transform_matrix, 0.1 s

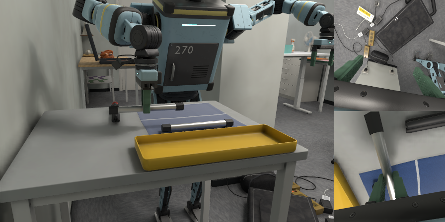R 543 -356 64, 0 -2 -100, -100 8 0, 18. L 276 647 149, -1 0 -100, 0 -100 0, 110. Base. Camera 1275 -542 275, -91 31 -28, 33 95 1
right matrix: -0.082 -0.997 0.003 0.543 -0.996 0.081 -0.019 -0.356 0.019 -0.005 -1.000 0.064; gripper: 0.018
left matrix: 1.000 -0.001 -0.011 0.276 -0.001 -1.000 -0.002 0.647 -0.011 0.002 -1.000 0.149; gripper: 0.110
base: 0.000 0.000 0.000

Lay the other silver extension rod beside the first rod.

right matrix: -0.073 -0.997 0.008 0.552 -0.997 0.073 -0.011 -0.303 0.010 -0.008 -1.000 0.064; gripper: 0.000
left matrix: 1.000 -0.001 -0.011 0.276 -0.002 -1.000 -0.003 0.647 -0.011 0.003 -1.000 0.149
